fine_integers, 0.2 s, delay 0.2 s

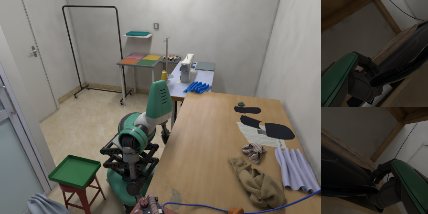R 666 -413 311, 61 1 -79, 79 0 61, 27, tips 15 26 124, 24 68 126, 6 67 125, -10 40 66, -22 40 59. L 612 -31 310, 56 -22 -80, -75 27 -60, 26, tips 15 -26 124, 24 -68 125, 6 -67 125, -10 -40 66, -22 -39 59. Base. Camera 747 -1053 1731, -36 78 -51, 91 41 -1
66585,-41266,31063,18446,18499,6321,2652,1481,2603,12438,2368,6780,12560,648,6730,12517,-984,4042,6591,-2173,3977,5879,61182,-3141,30974,-15420,22015,-7408,2632,1522,-2615,12424,2398,-6758,12514,644,-6737,12527,-1020,-4036,6570,-2160,-3924,5942,0,0,0

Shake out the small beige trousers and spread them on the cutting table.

63755,-41434,31438,18486,18556,6228,2601,1489,2581,12439,2345,6785,12569,650,6711,12511,-989,4001,6624,-2072,3877,5976,58432,-2148,31285,-15169,22433,-7328,2590,1506,-2579,12432,2402,-6783,12529,650,-6774,12537,-1023,-4045,6601,-2081,-3954,5859,-8,-4,0
